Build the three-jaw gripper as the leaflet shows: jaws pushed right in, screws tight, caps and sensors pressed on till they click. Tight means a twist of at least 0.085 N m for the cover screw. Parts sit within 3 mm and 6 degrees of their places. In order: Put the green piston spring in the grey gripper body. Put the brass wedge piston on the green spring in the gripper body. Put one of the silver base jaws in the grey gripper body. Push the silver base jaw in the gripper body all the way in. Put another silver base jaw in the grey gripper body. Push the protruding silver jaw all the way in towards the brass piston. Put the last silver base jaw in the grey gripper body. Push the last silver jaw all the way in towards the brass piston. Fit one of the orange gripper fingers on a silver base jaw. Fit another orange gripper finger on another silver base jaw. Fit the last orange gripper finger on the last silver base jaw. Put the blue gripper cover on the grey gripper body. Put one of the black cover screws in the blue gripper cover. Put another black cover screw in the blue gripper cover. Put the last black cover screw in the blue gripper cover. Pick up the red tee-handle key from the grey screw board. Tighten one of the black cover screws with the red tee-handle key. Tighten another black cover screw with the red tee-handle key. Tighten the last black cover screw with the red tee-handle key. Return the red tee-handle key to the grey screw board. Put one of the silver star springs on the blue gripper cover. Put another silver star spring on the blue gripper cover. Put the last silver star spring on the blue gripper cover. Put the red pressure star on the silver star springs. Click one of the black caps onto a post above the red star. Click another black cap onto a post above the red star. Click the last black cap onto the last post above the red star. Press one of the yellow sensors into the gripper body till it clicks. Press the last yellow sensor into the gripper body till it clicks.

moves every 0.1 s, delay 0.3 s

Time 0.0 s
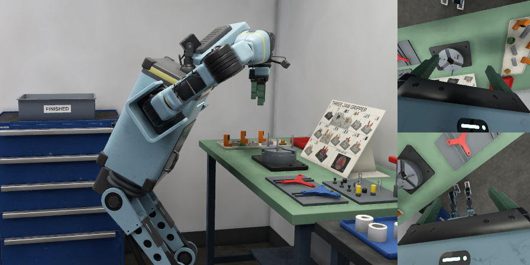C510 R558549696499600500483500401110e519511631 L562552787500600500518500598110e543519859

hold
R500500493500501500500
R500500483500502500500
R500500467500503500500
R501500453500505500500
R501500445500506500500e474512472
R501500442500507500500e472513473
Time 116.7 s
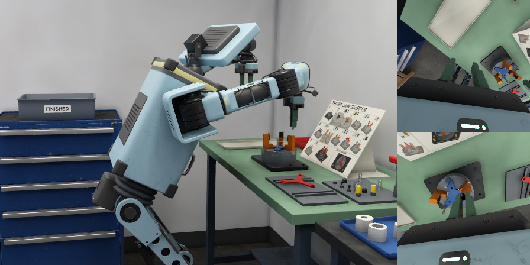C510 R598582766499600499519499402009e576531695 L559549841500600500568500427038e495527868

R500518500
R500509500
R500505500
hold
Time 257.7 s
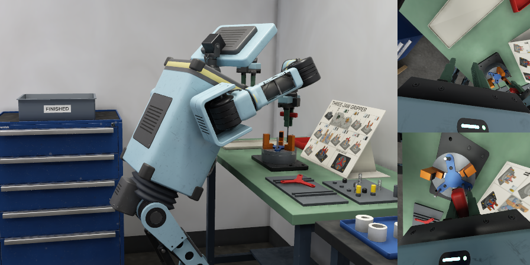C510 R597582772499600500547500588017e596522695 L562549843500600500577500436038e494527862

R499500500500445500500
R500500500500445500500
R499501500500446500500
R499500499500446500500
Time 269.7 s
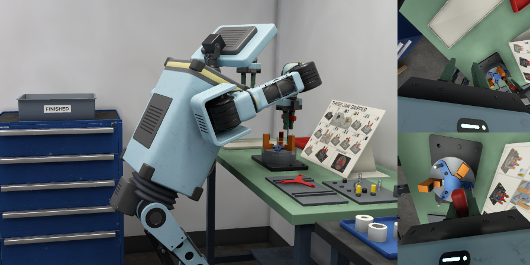C510 R597585772499600499583501555017e597524695 L562549843500600500577500436038e495527862

R500499500500468500500
R500500500499453500500
R499500500499447500500
R499500501500446500500
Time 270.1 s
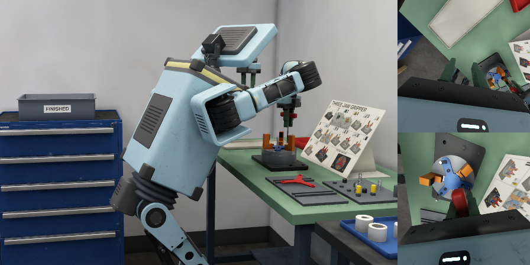C510 R597582772500600500569500572017e597524695 L562549843500600500577500436038e495527862

R499500500500446500500
R499500500500445500500
R499500500500445500500
R499500500500446500500
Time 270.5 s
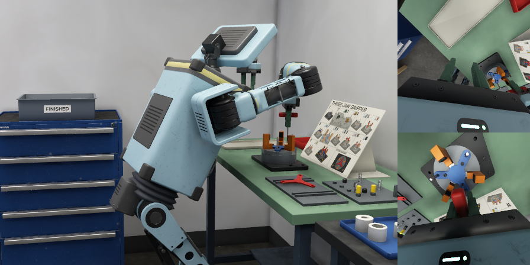C510 R597582772500600500487500599017e599529695 L562549843500600500577500436038e495527862

R499500499500446500500e502505498
R499500499500445500500
R499500499500446500500
R500501499500445500500
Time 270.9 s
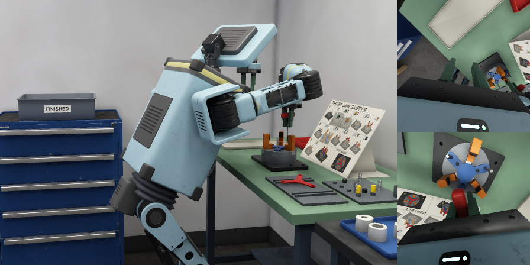C510 R596582772500600500425500566017e600532695 L562549843500600500577500436038e495527862

R500500499500445500500
R500500499500446500500
R500500499500446500500
R500500499500446500500
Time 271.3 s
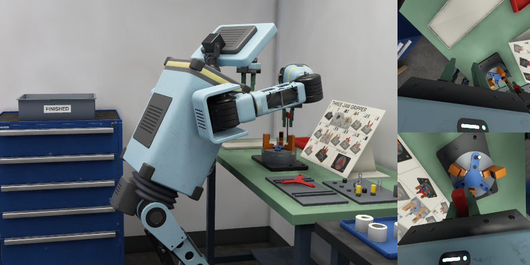C510 R596582772500600500400500490017e600534695 L562549843500600500577500436038e494527862

R501500499500445500500
R501500499500445500500
R501500499499446500500e500501501
R501500500499446500500
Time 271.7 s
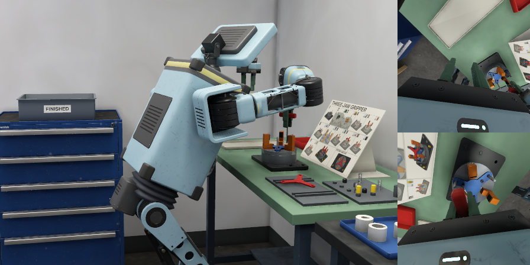C510 R596582771500600500447500415017e601538695 L562549843500600500577500436038e494527862

R501500501500445500500
R501499501500445500500
R501500500500446500500
R500500500500447500500
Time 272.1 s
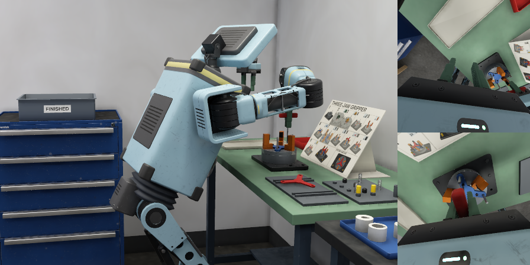C510 R597582771499600500526500403017e601539695 L562549843500600500577500436038e495527862

R500500500500455500500
R500500501500467500500
R501503501500482500500
R500506500
